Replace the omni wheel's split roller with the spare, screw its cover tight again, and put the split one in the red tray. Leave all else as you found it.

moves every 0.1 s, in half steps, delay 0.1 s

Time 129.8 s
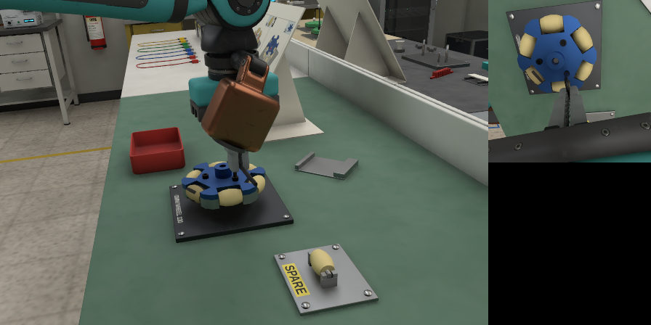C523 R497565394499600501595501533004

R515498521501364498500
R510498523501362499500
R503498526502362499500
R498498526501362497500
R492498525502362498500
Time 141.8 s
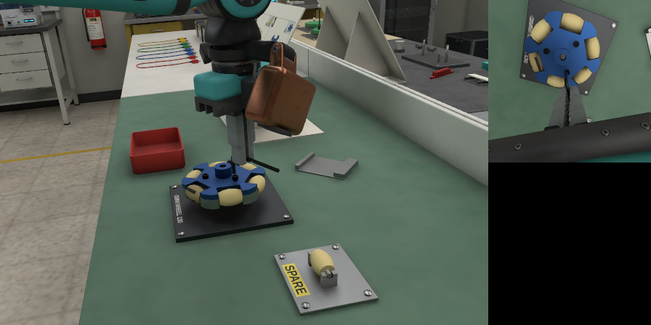C523 R499563394500600501581499558004

R478498495500610500500
R482500498500588500500
R486500501500560500500
R492502501500534500500
R498506500500510502500
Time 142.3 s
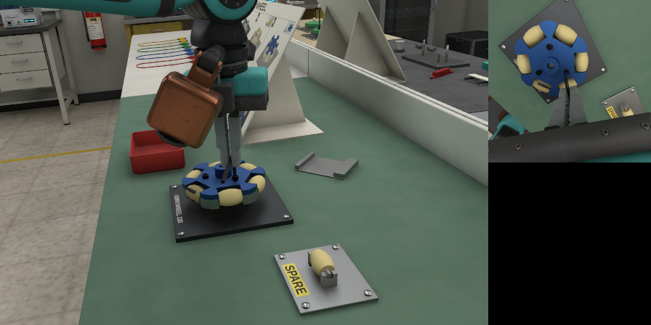C523 R495563393500600500599500484004

R500508498500496502500
R500508500500492500500
R498502498
hold
hold
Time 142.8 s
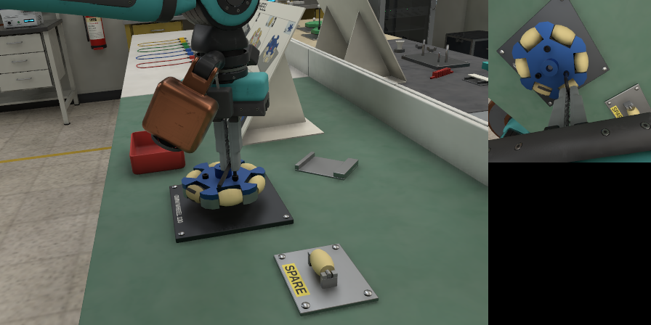C523 R495565393500600500598500482004

R500498498500492500500
R506498499500456500500
R514498500500414500500
R520498502500382500500
R524498507500372500500
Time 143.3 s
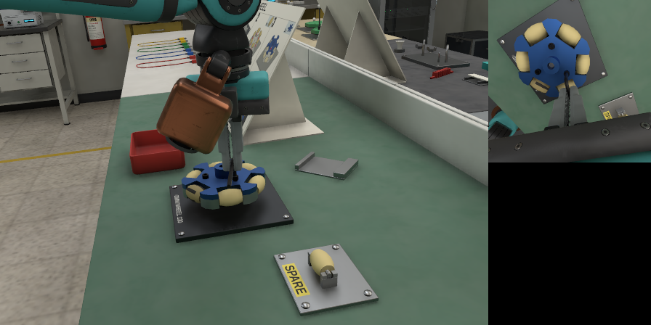C523 R496565393500600500600500504004

R522498511500368498500
R519498516501366498500
R515498521501362498500
R508496525500362497500
R503498526501362497500
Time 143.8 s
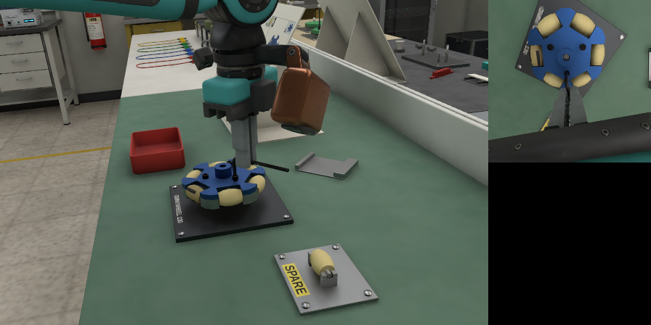C523 R500565395499600500559501581004

R498498526502362499500
R492498525502362500500
R487498523502362500500
R482498521502362501500
R478498517502362501500
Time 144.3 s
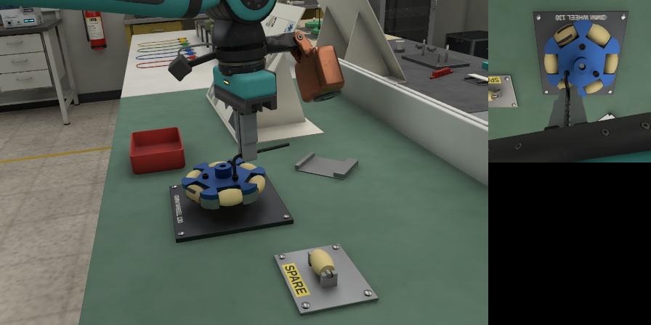C523 R500565402500600499449501586004

R475498512501362501500
R473498507501364502500
R470498502500364500500
R471498496500366500500
R474498492500366502500
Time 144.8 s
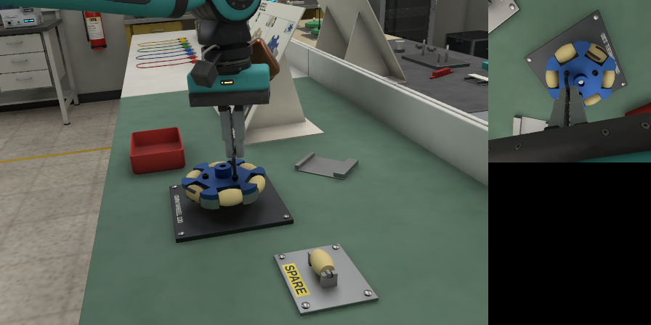C523 R495565404501600500400501499004

R476498487500368502500
R480498482499368502500
R482498480499370502500
R485498475499370501500
R492498475498370501500
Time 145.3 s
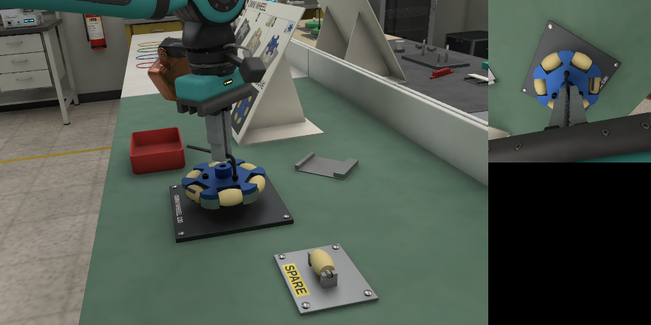C523 R491565402501600501448501415004

R496498472498368501500
R500498476498382500500
R501498484498422500500
hold
R499498497
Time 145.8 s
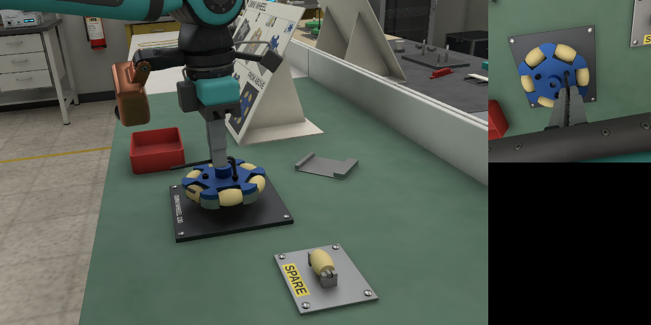C523 R490565397500600501535500406004

R499498497499498502500
hold
hold
R498498499
R498496499500504500500
R497488501500518500500
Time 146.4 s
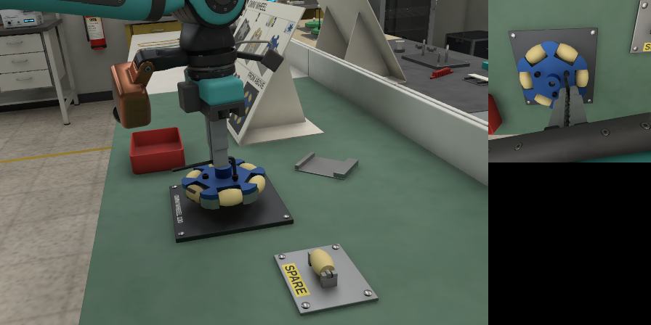C523 R490565397499600500539500408004

R495484507500542500500
R495484513501576498500
R496492520501604498500
R502496523500622500500
R506498524500630500500
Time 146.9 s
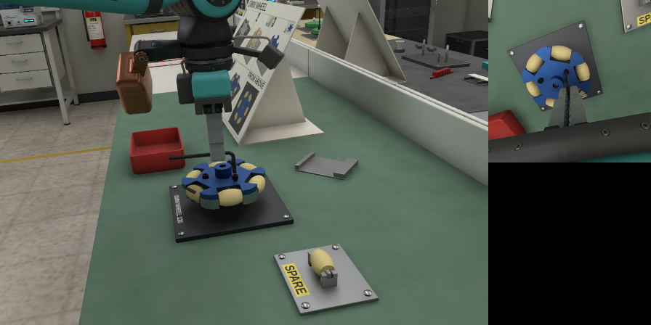C523 R490563399500600500500500400004

R510498522500632500500
R512496519502632499500
R516498513502632499500
R521498510501634499500
R524498506500634500500
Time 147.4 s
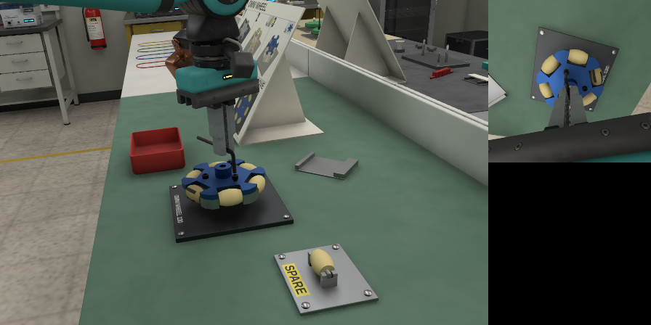C523 R492563403500600500416500445004

R525496501500636500500
R523496494500638500500
R522496489500640498500
R521498484500640498500
R517498480499640498500
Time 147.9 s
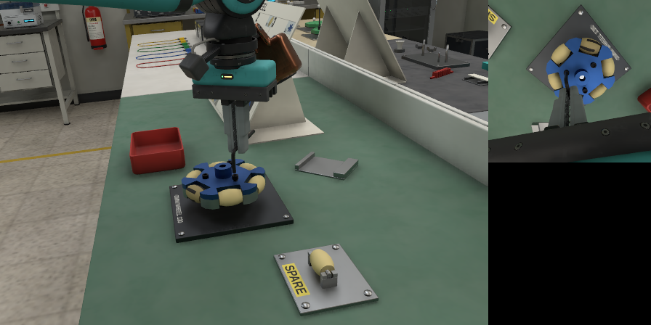C523 R498563404499600500411499545004

R514498476500640500500
R509498473500640500500
R503498472500640500500
R496498474498638500500
R491496476498636500500
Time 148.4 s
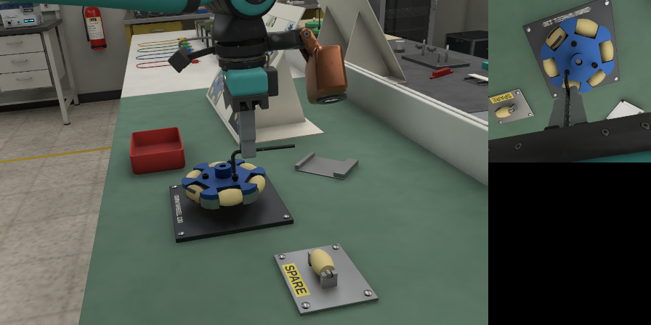C523 R501563399500600501496499600004

R488496478498634500500
R485498478501632502500
R481498482501632502500
R476498487499634501500
R476496493499626502500
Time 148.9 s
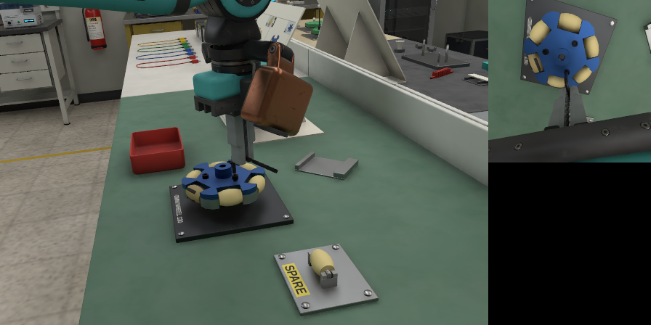C523 R499563394500600501583499555004

R477498497499608502500
R482500499500582500500
R488502500500554500500
R492504499500530500500
R498506498500506500500
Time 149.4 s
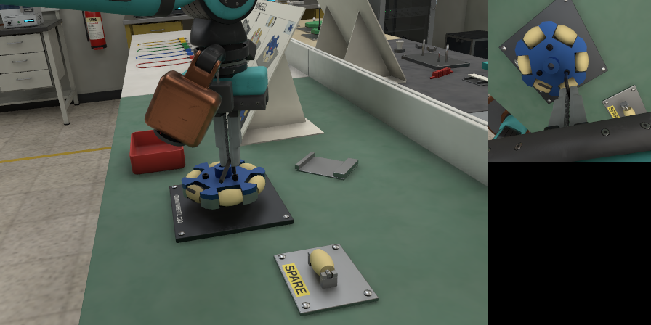C523 R494563393500600500598500483004

R500508498500494500500
hold
hold
hold
R506498499500454500500
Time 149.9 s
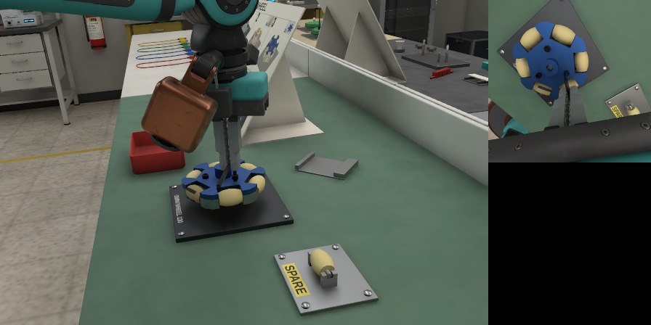C523 R494565393500600500598500481004

R516498499500410500500
R522498501500378500500
R524498507500370500500
R522498511500368498500
R518498517501364498500
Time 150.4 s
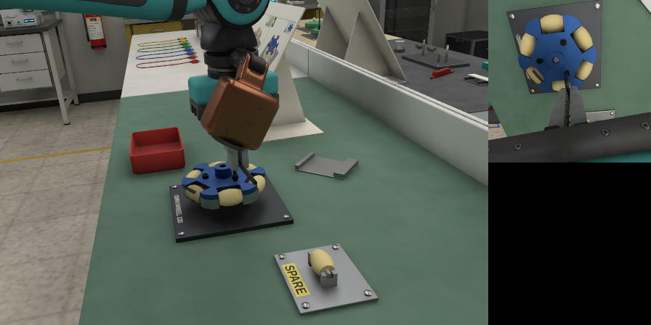C523 R498565394499600500591501542004

R514496521501364498500
R508496525501362499500
R503498526502362499500
R498498526502362499500
R492498525502362500500
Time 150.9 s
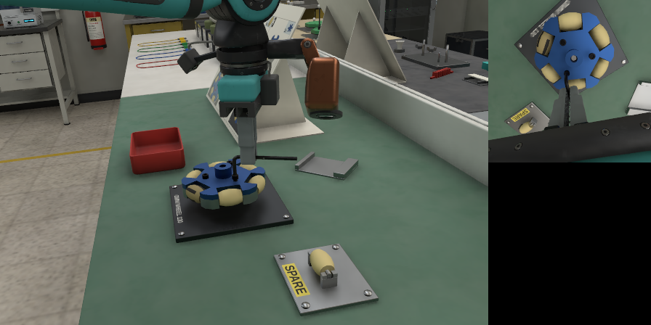C523 R501564398499600499510501600004

R487498525502362500500
R482498521502362501500
R478498517502364501500
R475498512501364501500
R472496505503362500500
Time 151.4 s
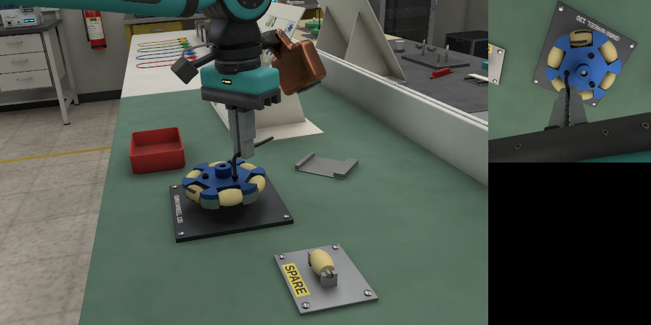C523 R499564403500600499418501558004

R472496501503362501500
R471498496500364502500
R472498492498368500500
R474498486500368500500
R479498484499370502500
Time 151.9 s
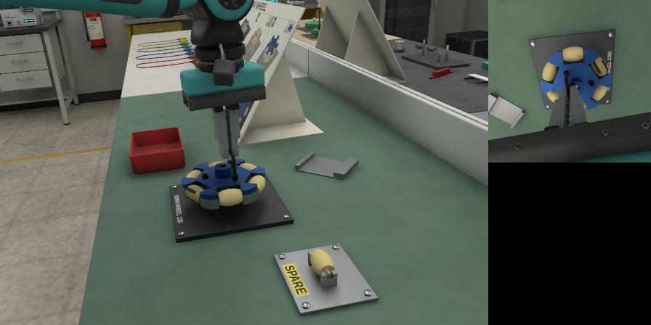C523 R494564404501600500405501468004

R481498479499370502500
R487498477499370501500
R492498475499368503500
R497498474499368503500
R500498476498382500500
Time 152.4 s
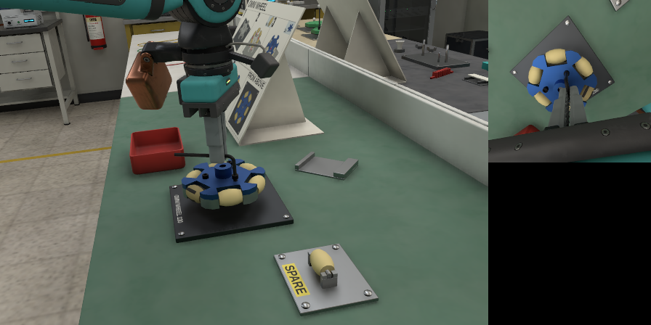C523 R490564400500600501485501401004

R501498482498422500500
hold
R499498497
hold
R498498499500500500500
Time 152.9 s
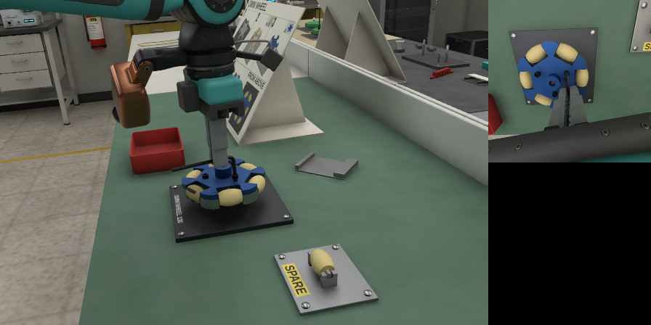C523 R490564397500600500539500408004

R498496499500504500500
R497488503500518500500
R495484507500540500500
R495484513500574500500
R499492518500604500500
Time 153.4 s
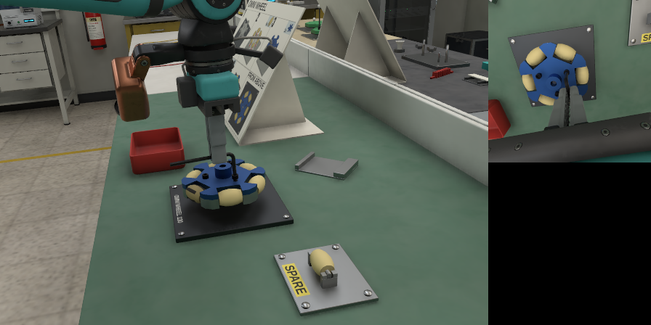C523 R490563397500600500524500403004

R502496523500622500500
R506498522502630500500
R508496521502632500500
R514496518502634499500
R518498517500634500500
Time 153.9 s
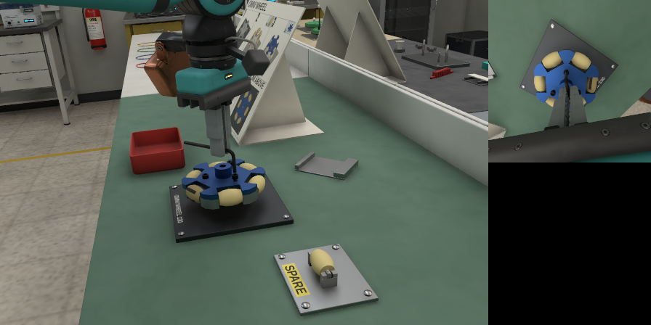C523 R491562402499600500436500423004

R523498511500634500500
R525498506500634500500
R523496500501636498500
R523496496500638498500
R524498491498638498500
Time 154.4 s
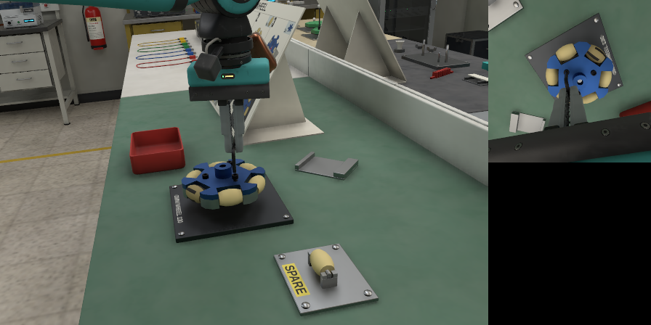C523 R496562404499600501401499515004

R523498484498640501500
R519498479500640500500
R514498476500640500500
R506496474498640499500
R503498472498638499500
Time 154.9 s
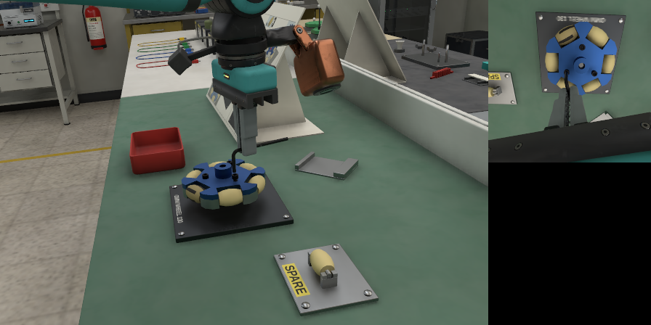C523 R501562401500600501465499594004

R497498472498638499500
R491498474500636500500
R486498476500634500500
R481496480500632500500
R479496483498632501500
